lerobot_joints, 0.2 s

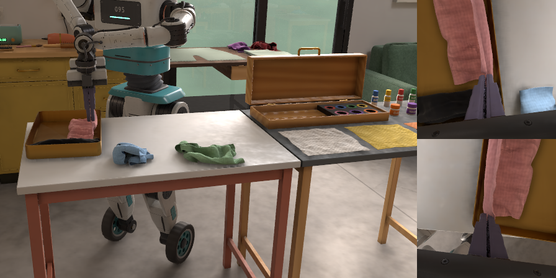R joints 120 -3 -132 102 -56 44 39, 367 23 98, -3 4 -100, 65 -76 -5, 2. L joints 85 28 -93 80 87 -86 -88, 525 155 97, -3 2 -100, -64 77 3, 2. Torso joints 386. Base. Camera 1747 1252 618, -83 -43 -35, -47 88 3
{"right_j1.pos": 120.4, "right_j2.pos": -3.4, "right_j3.pos": -131.8, "right_j4.pos": 102.0, "right_j5.pos": -56.3, "right_j6.pos": 44.2, "right_j7.pos": 38.7, "right_grip.pos": 1, "left_j1.pos": 85.2, "left_j2.pos": 28.4, "left_j3.pos": -92.8, "left_j4.pos": 79.8, "left_j5.pos": 87.2, "left_j6.pos": -86.1, "left_j7.pos": -88.4, "left_grip.pos": 2, "t1.pos": 386.4, "forward.pos": 0.0, "left.pos": 0.0, "turn_left.pos": 0.0}

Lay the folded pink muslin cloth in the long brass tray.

{"right_j1.pos": 116.4, "right_j2.pos": 2.8, "right_j3.pos": -132.0, "right_j4.pos": 100.7, "right_j5.pos": -55.6, "right_j6.pos": 44.7, "right_j7.pos": 31.8, "right_grip.pos": 0, "left_j1.pos": 84.9, "left_j2.pos": 22.8, "left_j3.pos": -93.5, "left_j4.pos": 72.6, "left_j5.pos": 86.9, "left_j6.pos": -87.6, "left_j7.pos": -90.0, "left_grip.pos": 3, "t1.pos": 386.3, "forward.pos": 0.0, "left.pos": 0.0, "turn_left.pos": 0.0}
